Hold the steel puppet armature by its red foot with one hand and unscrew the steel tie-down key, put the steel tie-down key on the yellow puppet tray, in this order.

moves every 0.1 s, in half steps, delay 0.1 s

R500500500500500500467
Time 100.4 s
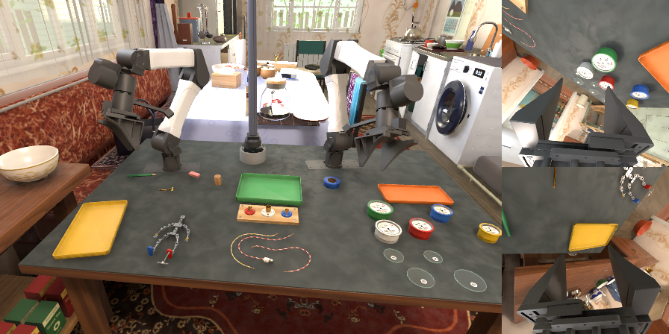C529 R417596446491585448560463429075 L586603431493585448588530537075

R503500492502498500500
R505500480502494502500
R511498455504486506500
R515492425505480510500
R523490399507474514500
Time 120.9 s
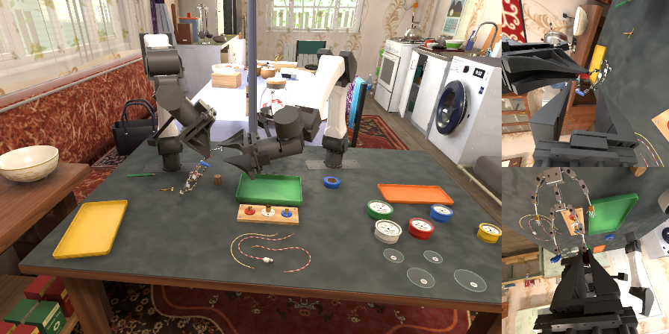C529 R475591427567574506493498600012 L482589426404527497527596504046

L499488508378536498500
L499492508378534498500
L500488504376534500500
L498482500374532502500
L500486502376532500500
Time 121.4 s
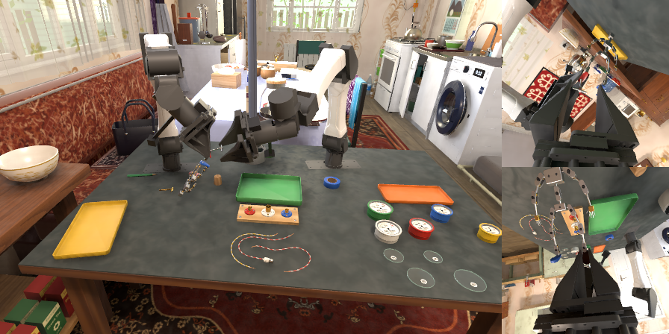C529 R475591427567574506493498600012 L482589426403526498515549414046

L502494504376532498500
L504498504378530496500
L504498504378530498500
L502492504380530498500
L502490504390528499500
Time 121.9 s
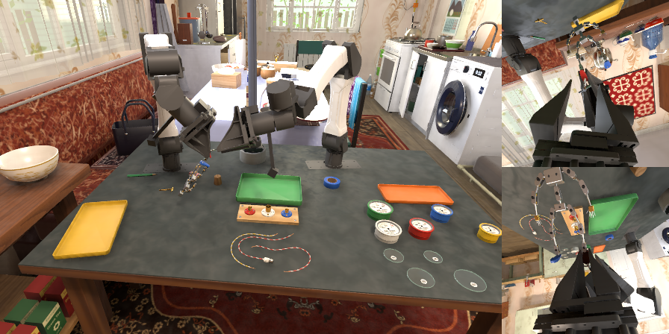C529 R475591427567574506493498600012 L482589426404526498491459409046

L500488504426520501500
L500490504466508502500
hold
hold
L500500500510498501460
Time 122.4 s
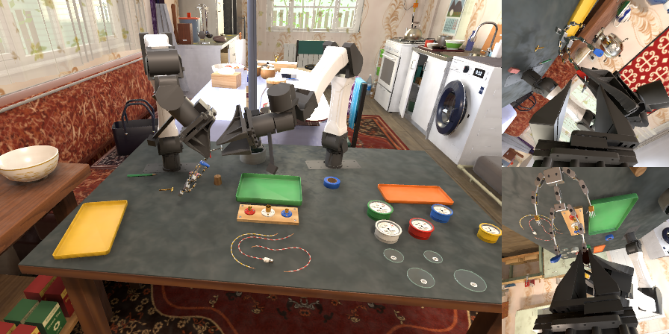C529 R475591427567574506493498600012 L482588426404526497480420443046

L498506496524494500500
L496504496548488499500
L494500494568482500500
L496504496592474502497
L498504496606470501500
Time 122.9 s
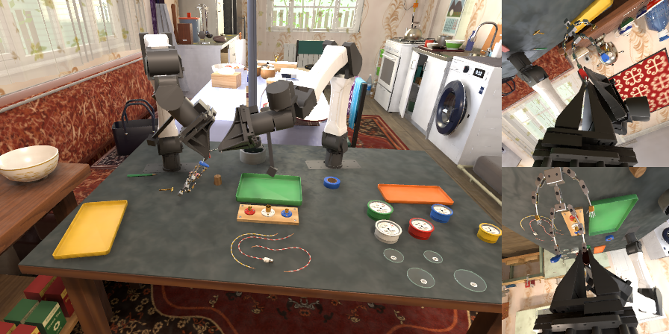C529 R474592427566575506494498600012 L482588426404526497488446417004

L500504496614470501500
L500504494618468502507
L499502492616468502500
L499500490616468504500
L503508492614468501500
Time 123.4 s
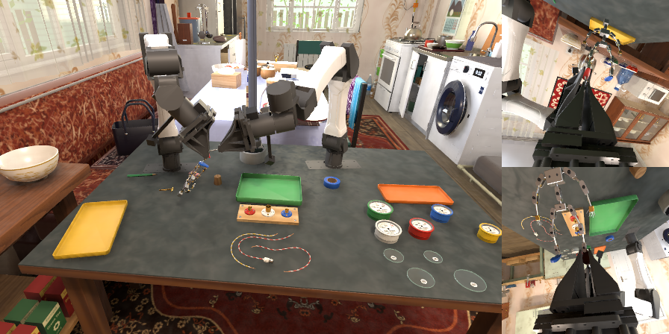C529 R474592427566575506494498600012 L481588426403525498512538408004

L506516496618468500500
L508518497620468500500
L510518499622470500500
L512518499624470500500
L514518501622470500500
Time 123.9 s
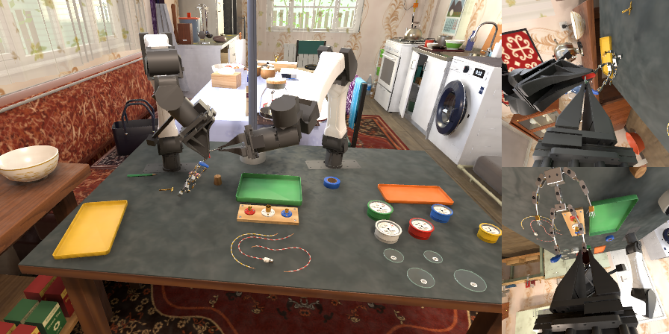C529 R474592427566575506494498600012 L481587426403524496525595483004

L514510503614474501500
L514502505598478502500
L514502505562488500500
L514502507528496500500
hold
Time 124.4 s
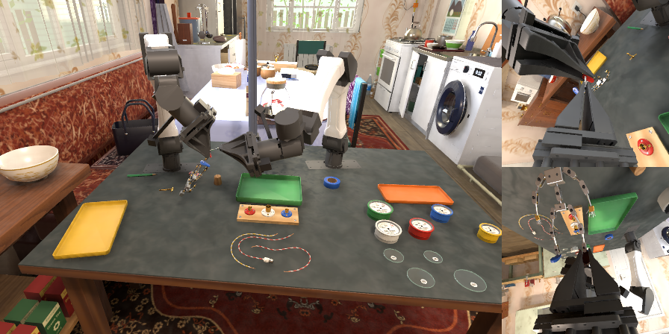C529 R475591428567574506493498600012 L481586425403525495518582555004

hold
L512498505486506499540
L510496503464512498540
L506494506428522495540
L497488508396530495519
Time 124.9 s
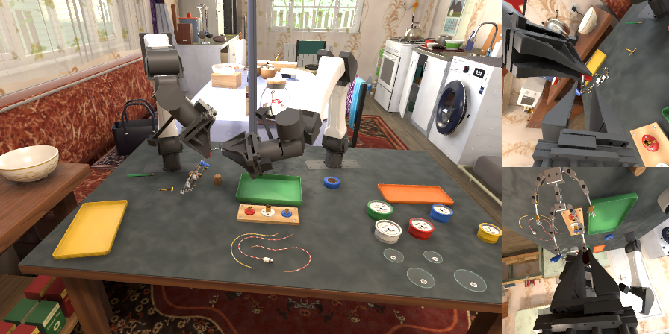C529 R475591427567574506493498600012 L482588426404526496522588542038

L496482506380534498500
L498484504378534498500
L499488508378534498500
L499492508378534498500
L498486502374534500500
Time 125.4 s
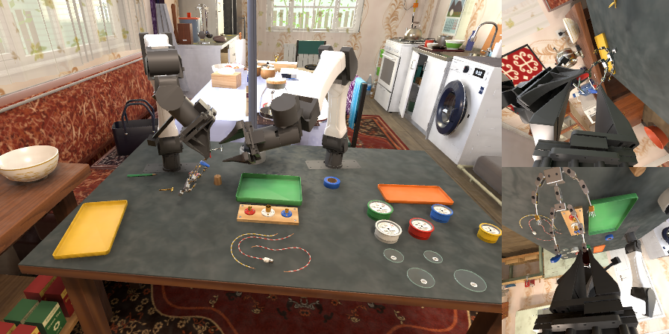C529 R475591427567574506493498600012 L482589427404527497524580445046

L498482498372532500500
L500484500374532500500
L502492506378532498500
L504498506378532496500
L502496504378530496500
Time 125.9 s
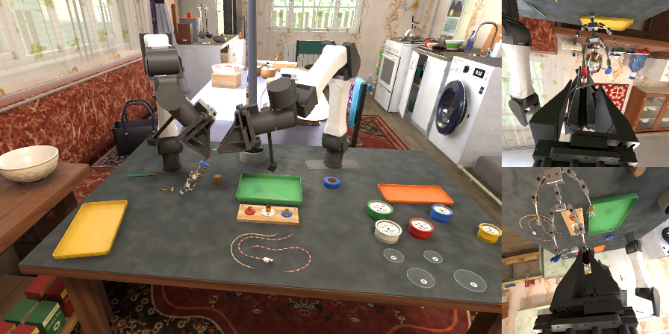C529 R475591427567574506493498600012 L482587426403525497502498400046

L502492502378530498500
L502490504390528501500
L502490504426518501500
L500490504466508502500
hold
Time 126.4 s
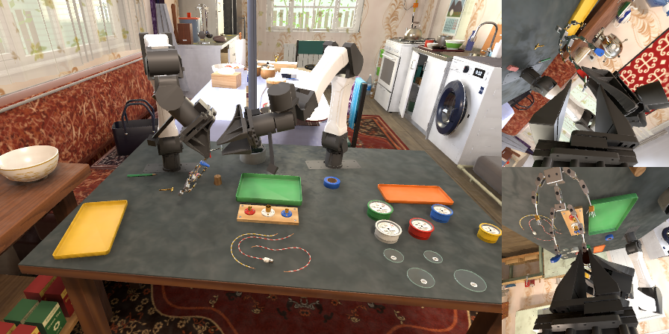C529 R475591427567574506494498600012 L482588427403526497481421442046

hold
L500502498510496501460
L498510494526492500500
L496510494548486499500
L494506494568482500500
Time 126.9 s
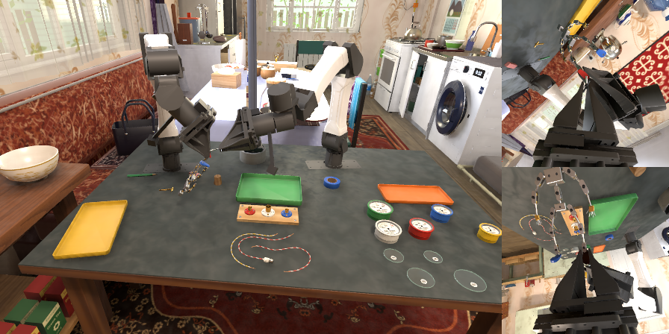C529 R475591427567574506494498600012 L482588426403526497483427434005

L496506494592476500497
L498506496608472501500
L500506496616468502500
L502506494618468502507
L501504492618468502500
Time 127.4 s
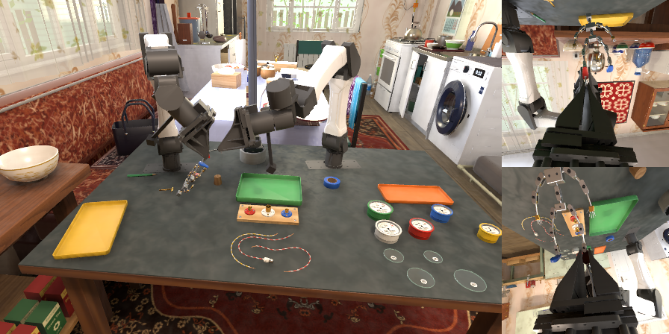C529 R474592427566575506494498600012 L481588426403525497500489401004

L501502492618468502500
L502510494618468502500
L506518496618470500500
L508520499620470500500
L510520499622470498500
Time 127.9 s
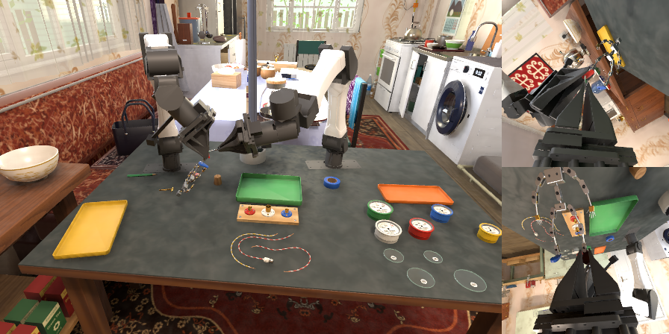C529 R474592427566575506494498600012 L481587426403524496522581445004

L512520501624470498500
L514520503622472500500
L514512505614474501500
L514504507596478502500
L514504507562488502500
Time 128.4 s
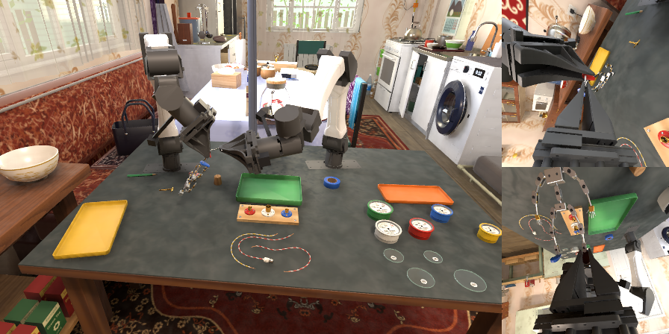C529 R475591428567574506494497600012 L481587426403524495522592532004

hold
L511502509
hold
L511502509502504498540
L509500509488508499540
L507496509466512498537
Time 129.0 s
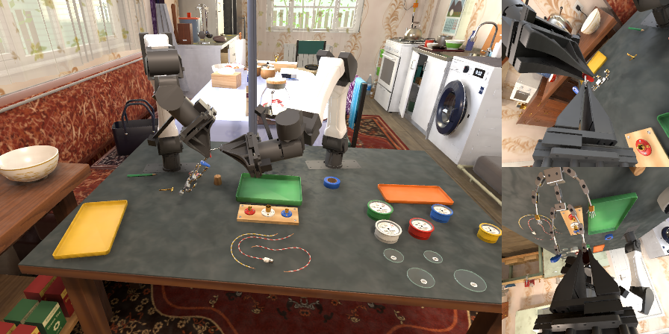C529 R475591428567574506493497600012 L482587425403524495517581555004

L502492504428520497500
L498486500396528497500
L496482498380532498500
L498486498376532498500
L500492504378532496500
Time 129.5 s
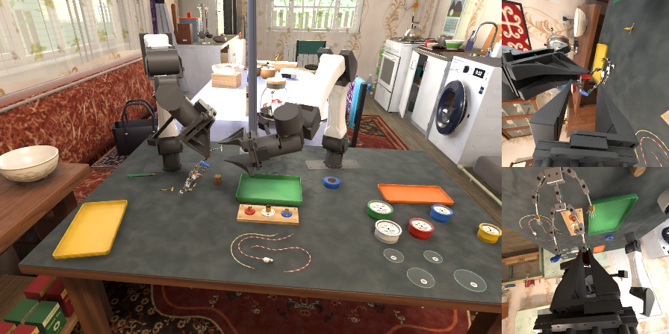C529 R475591428567574506493498600012 L482588427403526497526596494046

L499494508378532496500
L498486504376532498500
L498480500374532500500
L500484500374532500500
L502494504378532498500
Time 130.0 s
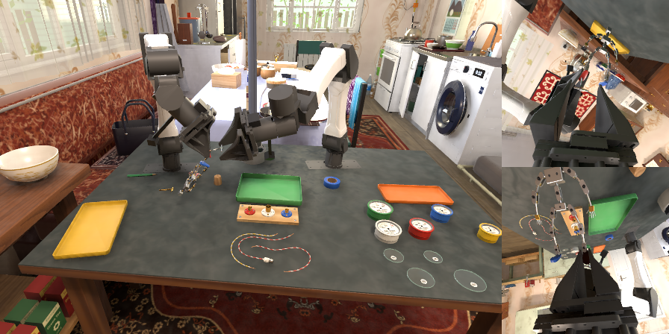C529 R475591427567574506494498600012 L481588426403525496514538409046

L502500504376532496500
L502498504378530496500
L502492504382530498500
L502488504390528499500
L502488504426518499500
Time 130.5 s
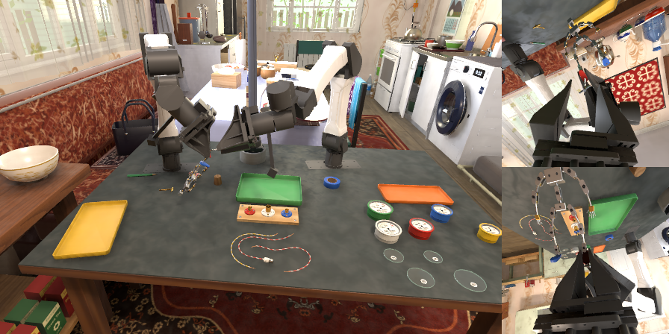C529 R475591427567574506494498600012 L482589426403526497487442420046

hold
L500490502490500503500
hold
hold
L500500500510496501460
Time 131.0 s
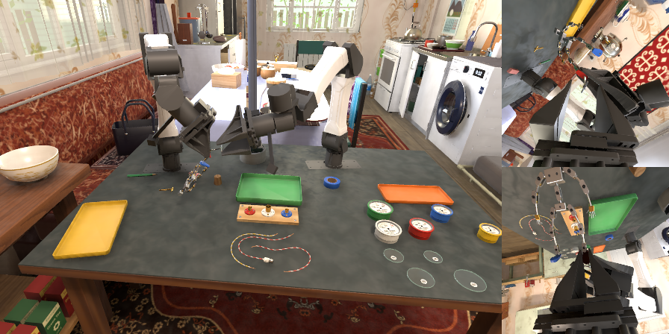C529 R475591427567574506494498600012 L482588426403525496481420443046

L498508496528492500500
L498508496550488499500
L496504496570482501500
L498506498592476502500
L498504496608472501500
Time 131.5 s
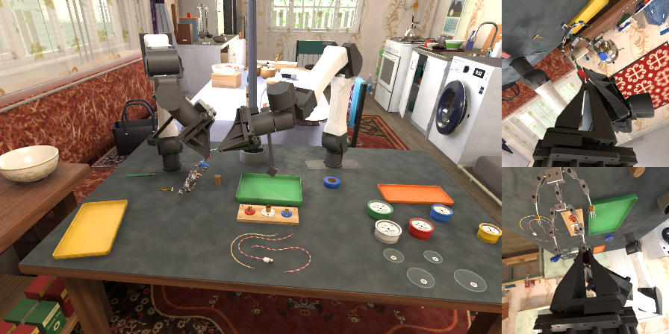C529 R475591428567574506494497600012 L482589426403526496487440421004

L500504496616470502497
L500504494618468502500
L501502492616468504500
L501500490614468503507
L503508490616468502500
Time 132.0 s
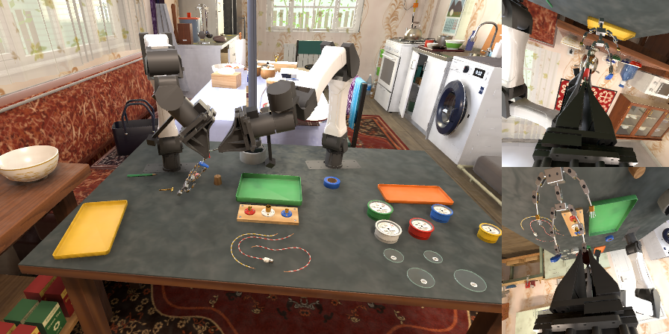C529 R474592427566575506494497600012 L481588427403525497510529405004

L507516492618468500500
L509518493620468500506
L510520495620468500500
L512520495622468500500
L514520497622470500500
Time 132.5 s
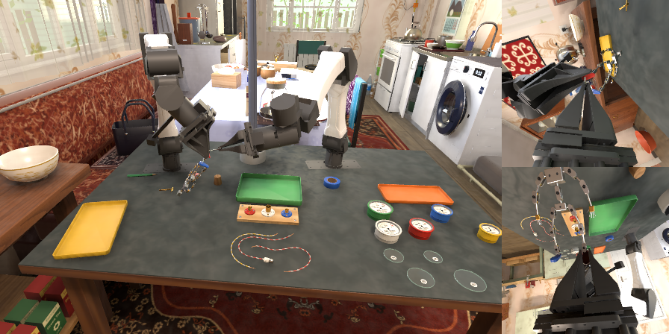C529 R474592427566575506494497600012 L481587426403524496524593474004

L514512499614472501500
L516504501596476502500
L514504503562486500500
L514506503528496500500
L514506505510500499500
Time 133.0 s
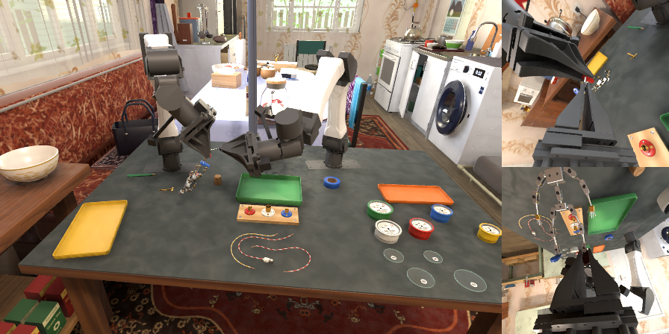C529 R475591428567574506493497600012 L481586426403524495517582554004

hold
L514504505502502498540
L512502503486506497540
L510498503464510496533
L502492504428520497500
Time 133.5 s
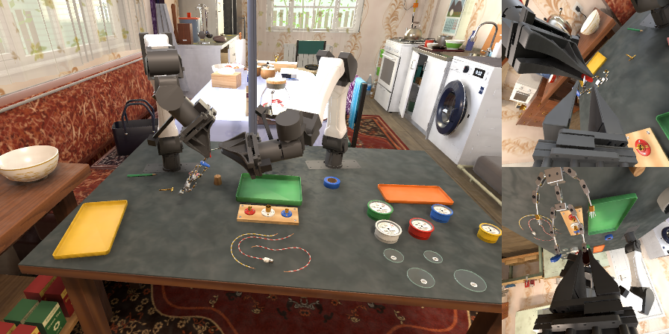C529 R475591428567574506493497600012 L482587426403525495518583553036

L496484502396528497500
L494480500380532498500
L496486500376532498500
L500492506376534496500
L501496508378534496500
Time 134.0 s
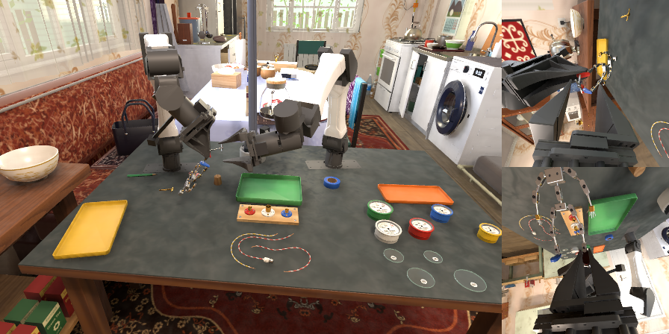C529 R475591428567574506493497600012 L482589426404526496526593474046

L500488504376532498500
L496480500374532500500
L500484502372532500500
L502494504374532496500
L502500504378530494500
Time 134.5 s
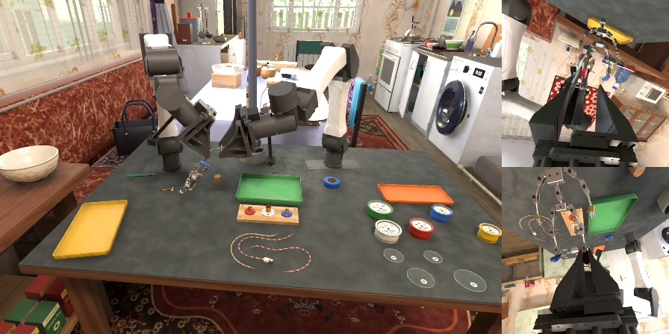C529 R475591428567574506493497600012 L482588426403524496508519402046

L502498504378530496500
L502494504382530498500
L502490504390528499500
L500488502426516499500
L500490504466506502500
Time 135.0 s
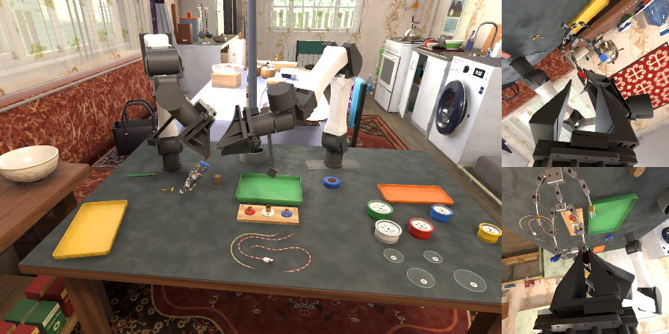C529 R475591428567574506493497600012 L482589426403526497483429432046

hold
L502492504496500502500
hold
hold
L500500500510498499460
L500506498528494498500
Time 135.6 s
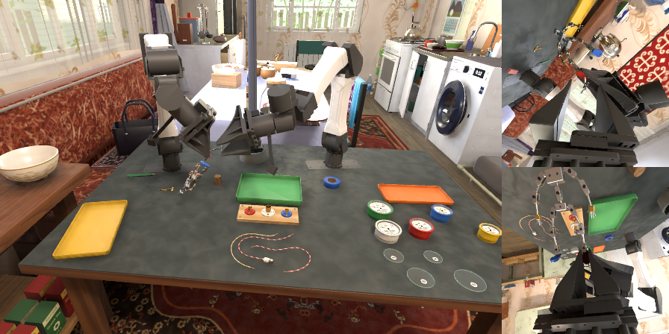C529 R475591428567574506494497600012 L482588426403525496482420442046

L498504498552488499500
L496498496570482503500
L498504498594476502497
L498504498608472503500
L500504496614470501500
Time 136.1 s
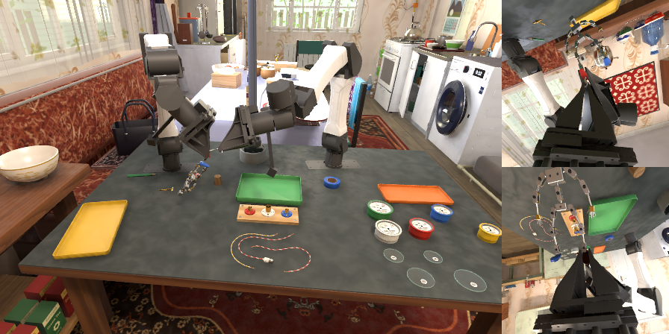C529 R474591428566574506494497600012 L482589426403526497494463407004

L500504496618468502507
L501502492616468504500
L501502490616468504500
L503508492614470503500
L506516494618470502506
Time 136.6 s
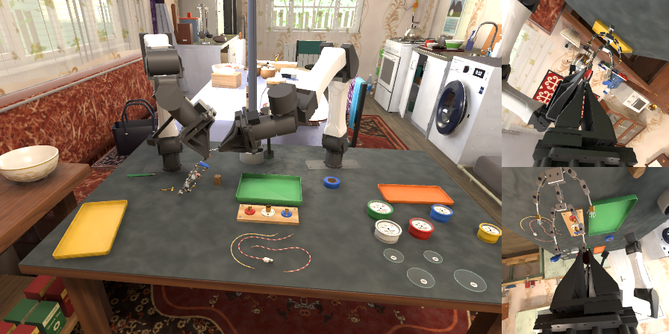C529 R474591428566575506494497600012 L481588427403525497517556419004

L508518495620470500500
L510520495622468500500
L512520497620470500500
L514520497620470500500
L514512501614474501500
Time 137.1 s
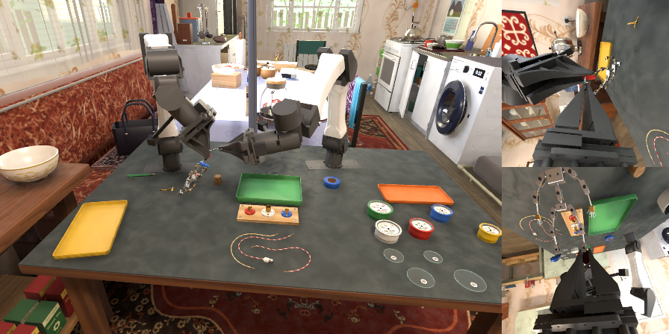C529 R475591428567574506494497600012 L481587426403524496523597505004

L516504505598476502500
L514506505562486500500
L514506507528496498500
hold
hold
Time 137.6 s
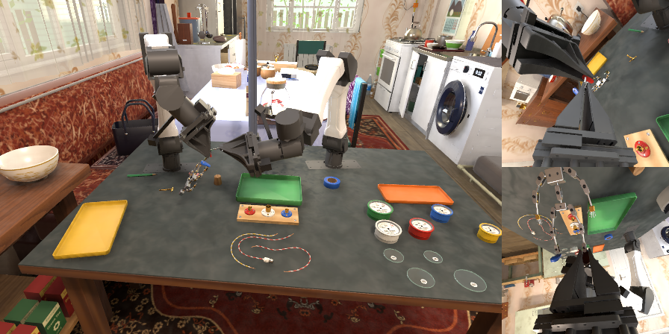C529 R475591428567574507493497600012 L481586426403524495517581556004

L512502505488506497540
L510500505466512496540
L506498506430520495537
L498490504398526495500
L496484500380532498500
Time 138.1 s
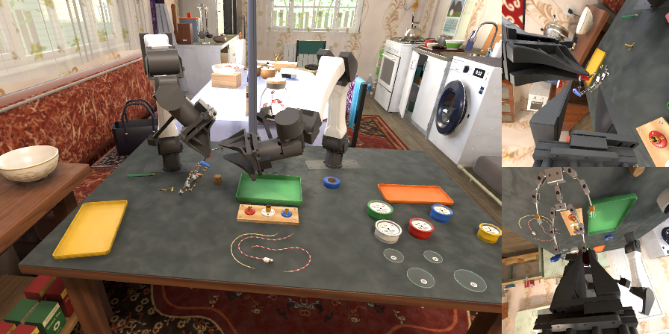C529 R475591428567574507493497600012 L482589427403526496524593526046

L498484498376532498500
L500488506376534496500
L501492510380532496500
L500486504378532498500
L498482498374532500500
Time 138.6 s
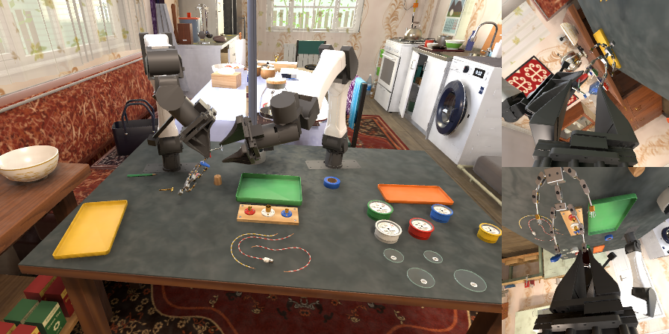C529 R475591428567574506493497600012 L482590427403526497521567429046

L500486500374532498500
L502496506378530496500
L504500506378530494500
L502498504376530496500
L502492502380530498500
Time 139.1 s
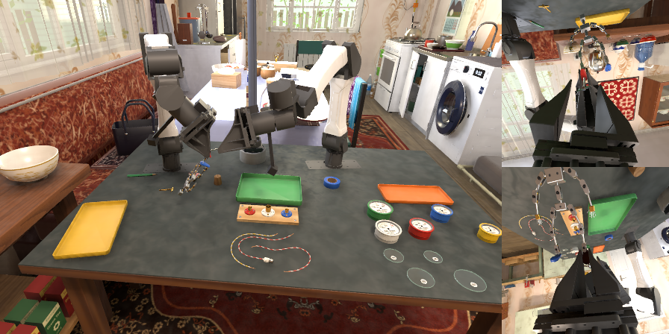C529 R475591428567574506493497600012 L482588427403526496495469405046

L502490504390526499500
L502490504428516499500
L500490504468506500500
L500490502490502501500
hold
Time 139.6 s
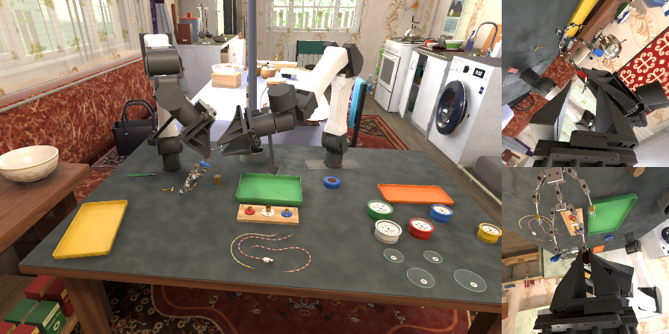C529 R475591428567574506493497600012 L482588427403526496482421441046

hold
L500500500510498501460
L500506496526494500500
L496506496550488501500
L496502494570482503500
L498506496592476502500
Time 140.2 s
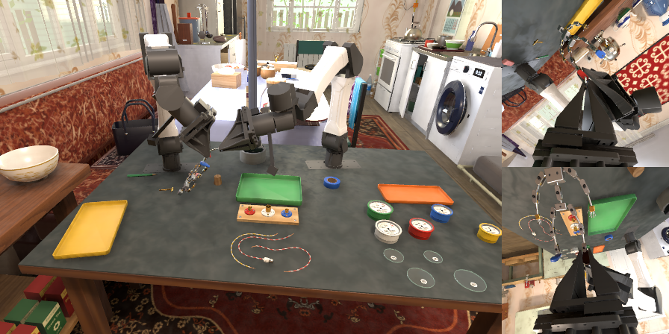C529 R475591428567574507493497600012 L482589426403525496485431429004

L500506496610472501500
L500506494616470502497
L502506494616468502500
L501504490616468502500
L501502488616468504507
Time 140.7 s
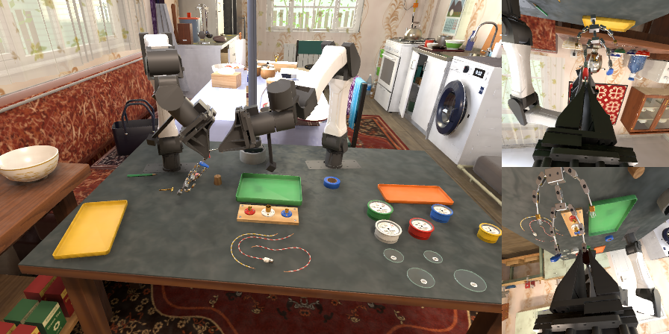C529 R474592428566575506494497600012 L482588427403525497506510401004

L503510490616468502500
L507518492618468500500
L508520495620468500500
L510520495622468500500
L512522497622470500500
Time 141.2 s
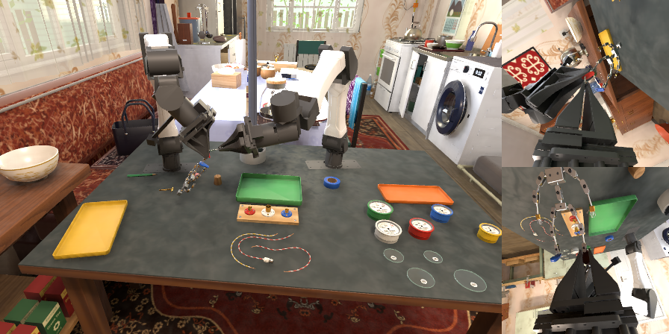C529 R474592428566575506494497600012 L481587427403524496523587456004

L514520497622470500500
L514512501612474501500
L514506505598478502500
L512506505562486500500
hold
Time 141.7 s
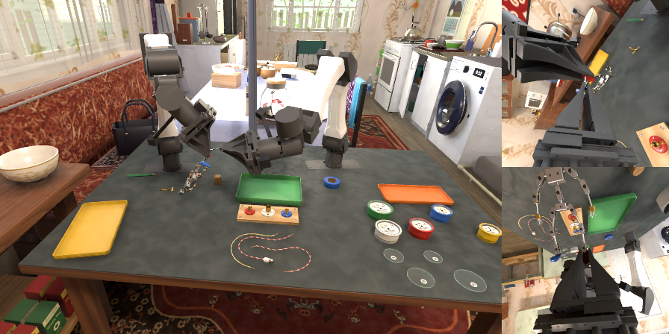C529 R475591428567574507493497600012 L481586426403523495518586547004

L512506507510500499500
hold
hold
L512502505486506497540
L510500503464512496540
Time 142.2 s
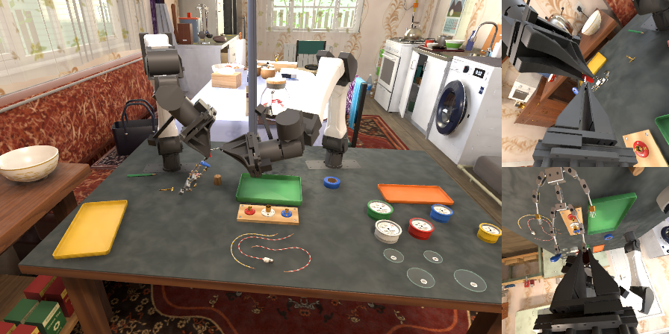C529 R475591428567574507493497600012 L482586426403523495516580557004

L506496504428520495533
L496486504396526497500
L496484500378532498500
L498486500376532496500
L498490506378532496500
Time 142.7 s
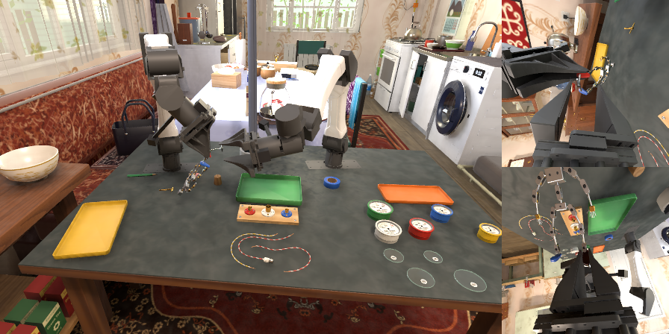C529 R475591428567574507493497600012 L482589426403526496526597496046

L499492510378532496500
L498488504376532498500
L498482500372532500500
L500486500374530498500
L502494504376530496500
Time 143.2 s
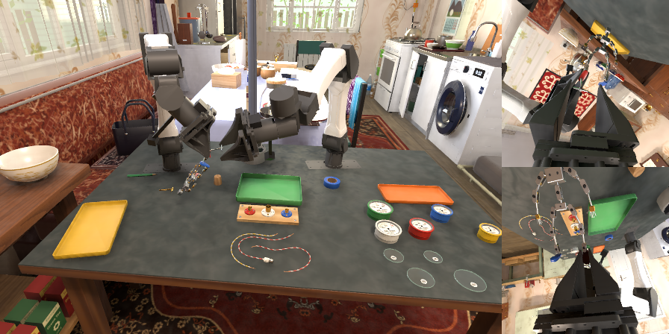C529 R475591428567574507493497600012 L482588427403525496514540410046

L502498504376530496500
L500496502376530496500
L500492502378530496500
L500488504388528497500
L502488504426518499500
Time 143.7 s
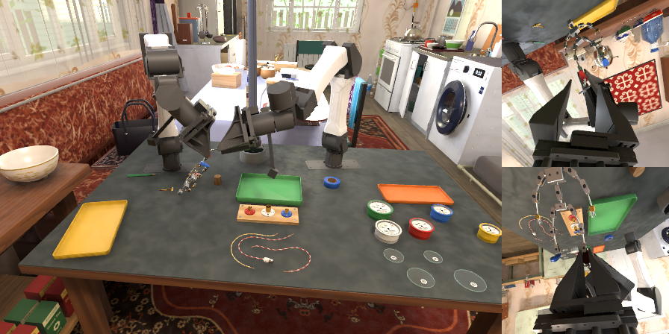C529 R475591428567574506493497600012 L482589426403525496488443419046

hold
hold
hold
L500498500508496501460
L498504498524494500500
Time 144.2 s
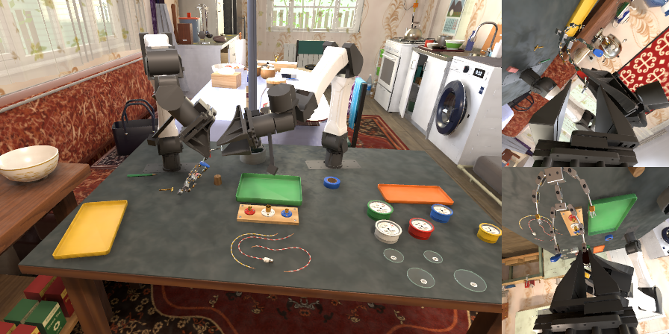C529 R475591428567574506493497600012 L482589426403525496482422441046

L498504498548488501500
L496498496568482502500
L498504498592476502500
L498504498608472503497
L500504496616470504500
